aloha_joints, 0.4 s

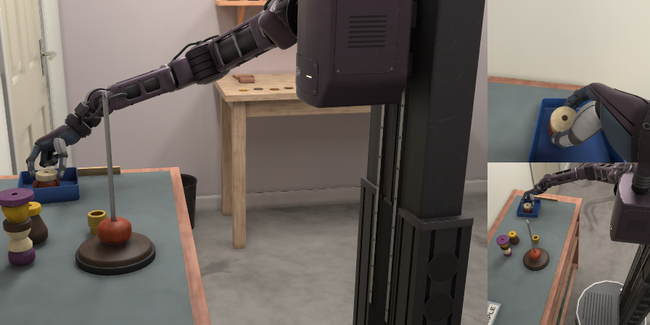R joints 46 53 -59 66 -102 27 -144, 609 -315 927, 20 51 -83, 93 -36 0, 46, tips 13 6 105, 20 63 106, 5 65 106, -8 34 56, -18 33 50. Torso joints 770. Base. Camera 477 1033 1359, -22 -93 -30, -97 23 0
[0.803, 0.918, -1.025, 1.160, -1.784, 0.478, -2.513, 0.57, 0.013, 0.006, 0.105, 0.020, 0.063, 0.106, 0.005, 0.065, 0.106, -0.008, 0.034, 0.056, -0.018, 0.033, 0.050, 0.770, 0.000, 0.000, 0.000]

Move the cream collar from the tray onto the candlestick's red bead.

[0.809, 0.927, -1.025, 1.176, -1.795, 0.487, -2.495, 0.34, 0.014, 0.026, 0.103, 0.019, 0.055, 0.104, 0.005, 0.056, 0.102, -0.008, 0.034, 0.053, -0.017, 0.033, 0.048, 0.770, 0.000, 0.000, 0.000]
